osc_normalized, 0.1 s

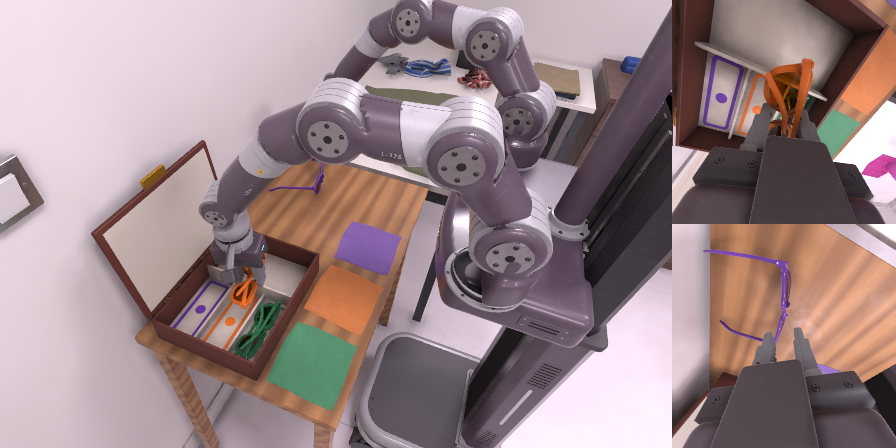R 522 -251 106, 9 12 -99, -83 -55 -14, 28. L 493 225 116, -7 -10 -99, -97 -23 10, 38. Base. Camera 160 667 813, 23 -67 -70, -93 -37 5

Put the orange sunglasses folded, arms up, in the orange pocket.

[0.031, -0.049, -0.031, -0.035, 0.041, -0.076, 0.40, 0.035, 0.082, -0.041, 0.027, -0.042, -0.086, 0.23, 0.000, 0.000, 0.000]
